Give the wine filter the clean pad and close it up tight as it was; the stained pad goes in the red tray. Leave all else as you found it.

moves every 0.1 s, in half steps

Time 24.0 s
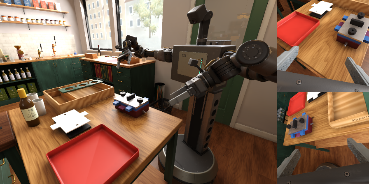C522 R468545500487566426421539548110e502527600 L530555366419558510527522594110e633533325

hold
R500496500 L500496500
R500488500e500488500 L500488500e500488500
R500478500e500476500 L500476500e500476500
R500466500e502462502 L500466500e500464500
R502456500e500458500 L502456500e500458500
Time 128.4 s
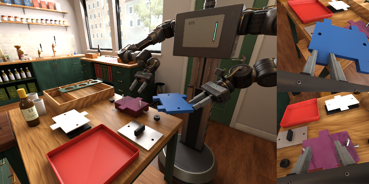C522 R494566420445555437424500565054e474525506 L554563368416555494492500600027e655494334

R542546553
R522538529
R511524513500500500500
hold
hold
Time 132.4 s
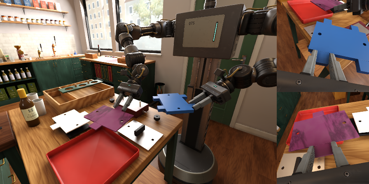C522 R475569369456557430415500553039e477489464 L554564368416555494492500600027e655494334

R457524399500492498500e544538447
R461530400500492498500e558542436
R461536404502492500500e570556435
R470542420502492500500e574566441
R478546445e571566457
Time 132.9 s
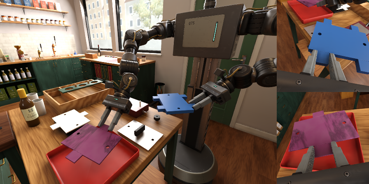C522 R465576345462558428411500546039e492500449 L554564368417555494492500600027e655494334

R488534473
R496520494
hold
hold
hold
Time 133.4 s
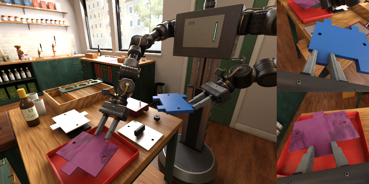C522 R463580341462557427411500546039e498506445 L554563368416555494492500600027e655494334

hold
hold
R502502502
hold
hold
hold
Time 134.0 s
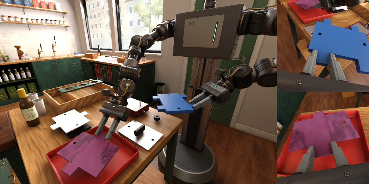C522 R463580342462558428411500546039e498507445 L554564368416555494492500600027e655494334

R502512500498500500500
R502526500
R502538500
R500538500
R502536500
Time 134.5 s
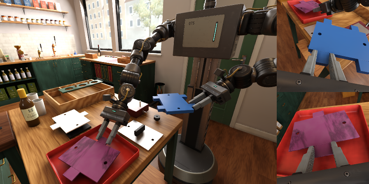C522 R464586341463557427411500546039e503513444 L554564368417555494492500600027e655494334

R500530502
R500518502
hold
hold
hold
hold
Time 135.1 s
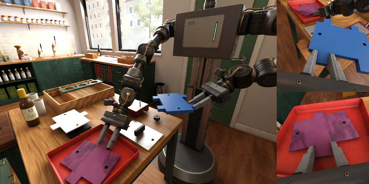C522 R464591342462557427411500546039e508518443 L554564368416555494492500600027e655494334

hold
R500498500
R500496500
hold
R500498500
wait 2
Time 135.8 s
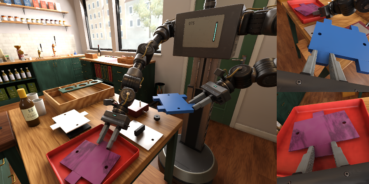C522 R464590341462557427411500546039e507518443 L554564368416555494492500600027e655494334

R502500500500500500515
hold
hold
hold
hold
hold
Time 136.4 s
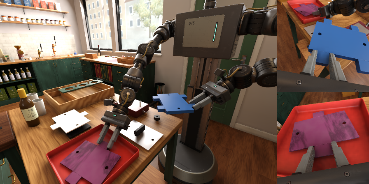C522 R464590341462557427411500546047e508518443 L554564368416555494492500600027e655494334

hold
hold
R502490506
R507474514
R506456526
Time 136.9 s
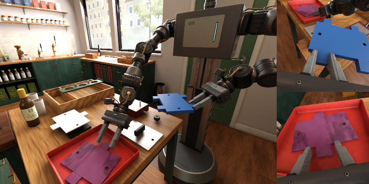C522 R464589342462557427411500546054e503514445 L554564368416555494492500600027e655494334

R503450540500502500500
R488450557500504500500
R467452574498508500500
R448460588498510500500
R436468593498512500500
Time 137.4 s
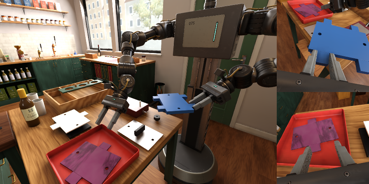C522 R460577357458556428414500550054e483500458 L554564368416555494492500600027e655494334

R432476593500512500500
R430482591500512500500
R426486591500512502500
R426492591498512502500
R424500588498512502500e467506578
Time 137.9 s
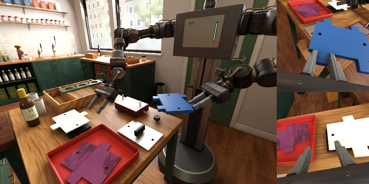C522 R443573379451555433419500559054e471494477 L554564368416555494492500600027e655494334

R422508584498514500500
R431518569500512500500
R447526546500508500500
R467526520
R486516507
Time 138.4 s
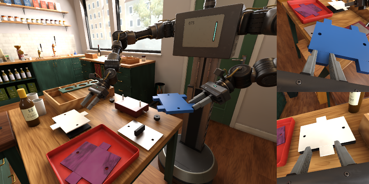C522 R428577393446555437424500565054e468498488 L554564368417555494492500600027e655494334

hold
hold
hold
R496518496
R491536491
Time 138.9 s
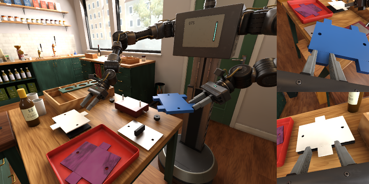C522 R427578393445555436424500565054e468499487 L554563368416555494492500600027e655494334

R489546489
R491536489
R496522494
R500508498
hold
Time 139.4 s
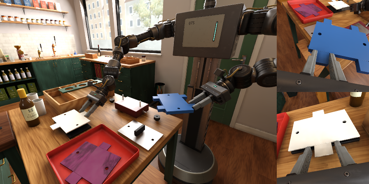C522 R425586391446555437424500565054e471505483 L554564368416555494492500600027e655494334

hold
hold
R500500500500500500460
R500498500500500500460
R500498500498500500460
R500498500498500500460
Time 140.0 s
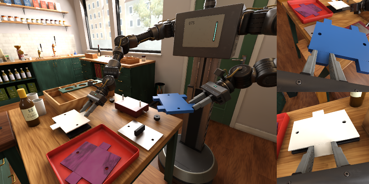C522 R425586391446554436424500565039e471505483 L554564368416555494492500600027e655494334

R500500502500500500490
R500500502500500500490
R500500502500500500490
R500500500e499520514
Re500534524
Re502540528
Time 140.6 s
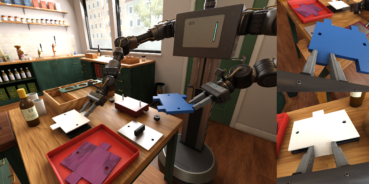C522 R425586391445554436424500565039e471509486 L554564368416555494492500600027e655494334

R500500502500500500500e506538528
Re508540526
Re510542523
Re512542521
Re513540519
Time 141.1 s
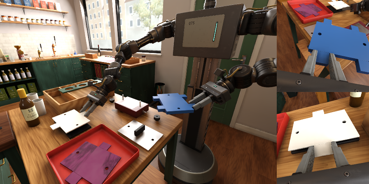C522 R425586391445554436424500565039e473518492 L554564368416555494492500600027e655494334

R502490502e507528518
R502470502e495502518
R510442503e484480527
R527420510
R548414523
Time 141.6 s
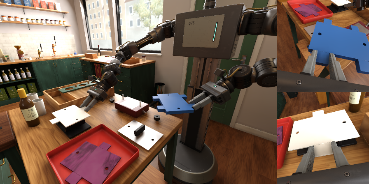C522 R428577392445554436424500565039e471518498 L553564368417555494492500600027e655494334

R566420531
R581434538
R591444542
R597458545
R602468547
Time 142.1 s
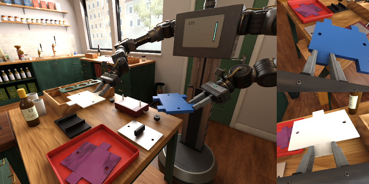C522 R447561401445554436424500565039e467513511 L554564368416555494492500600027e655494334

R604476547
R606482547
R608490549
R606498549
R606508549
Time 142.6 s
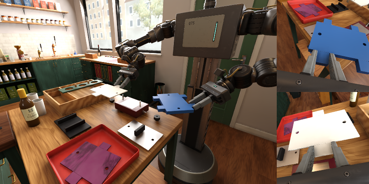C522 R472557413445554436424500565039e469516515 L554564368416555494492500600027e655494334

R606520549e525554490
R601536545e520542471
R591552540e514524447
R572566531e511512435
R545566519e511508435
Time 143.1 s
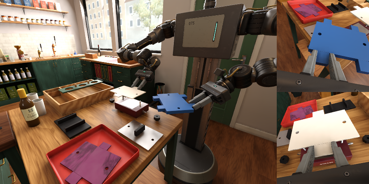C522 R495565423445554436424500565039e472523507 L554563368416555494492500600027e655494334

R523556510e508504449
Re504500472
hold
R500502502
hold
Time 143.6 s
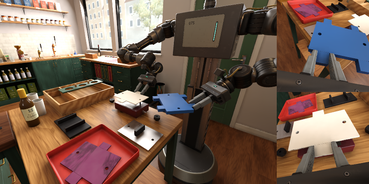C522 R497572425445554436424500565039e474524500 L554564368416555494492500600027e655494334

hold
R500504500
R500508500
R500510500
R500510500
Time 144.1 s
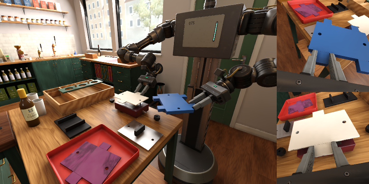C522 R497574425445554436424500565039e474523498 L554564368416555494492500600027e655494334

R500512502
R500512500
R500512500
R500510500
R500512502
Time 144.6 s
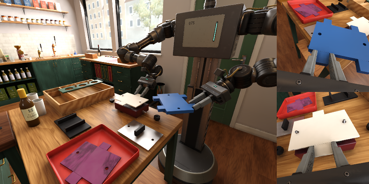C522 R497576425445554436424500565039e474522495 L554564368416555494492500600027e655494334

R500512500
R500512500
R500510500e499490482
R500512502e499486480
R500510500e498484478
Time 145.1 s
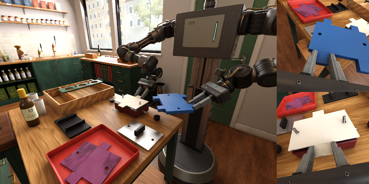C522 R497579425445554436424500565039e474520490 L554564368416555494492500600027e655494334

R500510500e500488478
R500510500e503492482
R500512500e503492480
R500512500e503490480
Re501492486
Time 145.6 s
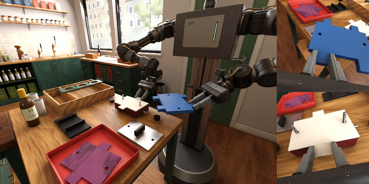C522 R497582425445554436424500565039e475518485 L554564368416555494492500600027e655494334

R500500502
L500500500
hold
hold
hold
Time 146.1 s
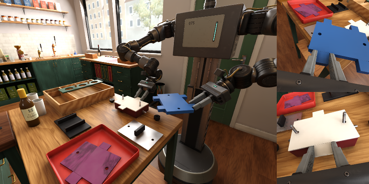C522 R497582425445554436424500565039e475517485 L554564368416555494492500600027e655494334

hold
R502500500500500500515
hold
hold
hold
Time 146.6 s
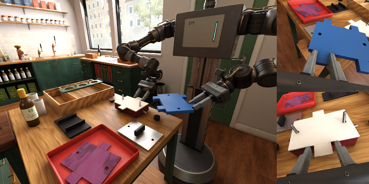C522 R497582425445554437424500565054e475517485 L554564368416555494492500600027e655494334

R500498500
R507484508
R513466515
R516452503
R515446479
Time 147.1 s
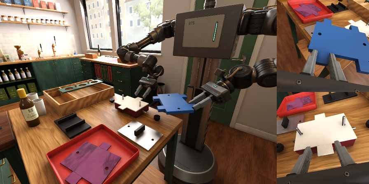C522 R499576425445555437424500565054e474522495 L554564368416555494493500600027e655494334

R493438450
R465434434 L500500500
R433434432 L483498517500492502500e478524504
R416438444 L459496541500482502500e446546508
R401440459e495500540 L434492565500472502500e399560517
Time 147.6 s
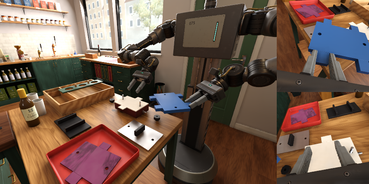C522 R487561411445555437424499565054e474525504 L549563372417554487485500599027e650498335

R394446473e486482535 L421492578502466500500e364562532
R389450490 L418494586502462500500
R390454508 L416496588500462502500
R412468528 L418496586500462504500e386626596
R443480540 L420496586500462502500e393622610
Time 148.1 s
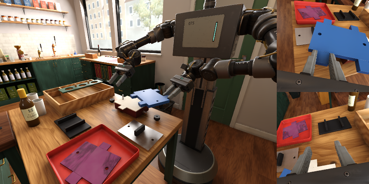C522 R462552412445555437424500565054e469517515 L530564391425555463455500590027e619518348

R472490534 L420494584500460504500e380584619
L418500592500460502500e366546626
L420508586500464502500e374516623
L424518584500464502500
L441526568500472502500
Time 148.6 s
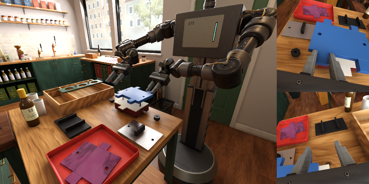C522 R460551415445554436424500565054e468515521 L511566412442555440428500570027e591532378

L459530549498480502500
L480524525500490502500
hold
hold
hold
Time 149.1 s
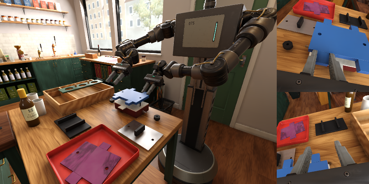C522 R460551415445554436424500565054e468515521 L507570417446555436424500565027e584533390

hold
L500500502498500502500
L500504502
L500508500
L500510500
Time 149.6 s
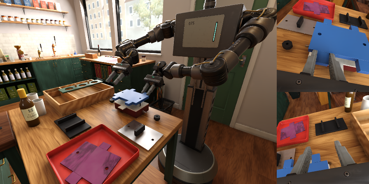C522 R460551415445554436424500565054e468515521 L507571417445554436424500565027e584533390

L500512500
L500510500
L502510500498500500500
L502510500
L502510500
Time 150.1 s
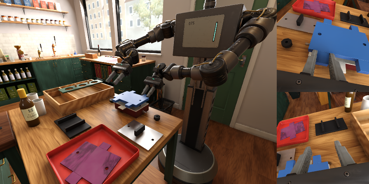C522 R460551415445554436424500565054e468515521 L507574417446554436424500565027e584534391

L500510500
L500510500
L500510500
L502510500
L502510502
